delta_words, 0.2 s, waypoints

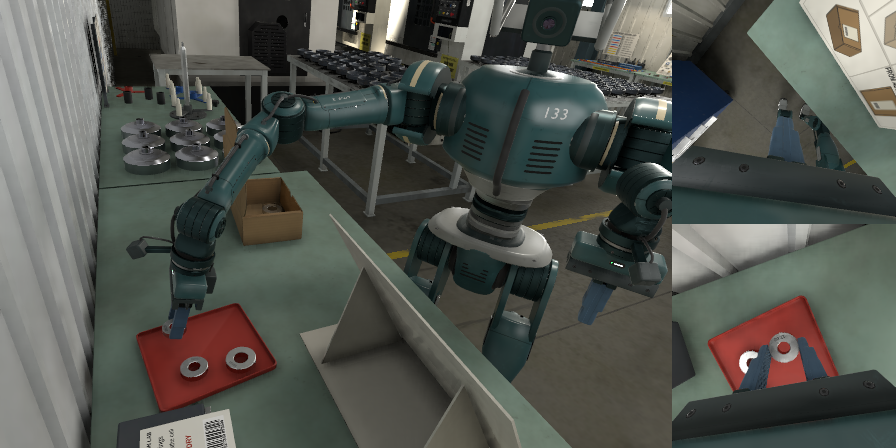R -235 542 564, -25 96 -10, -36 1 93, 38. L 424 404 497, -1 100 0, -87 -1 50, 0. Base. Camera 1454, 4 49 87, 100 -9 0

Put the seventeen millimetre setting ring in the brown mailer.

R right 60 up 30 away 80 tipaway 0 close 10 L right 0 tipnear 1 B500500500
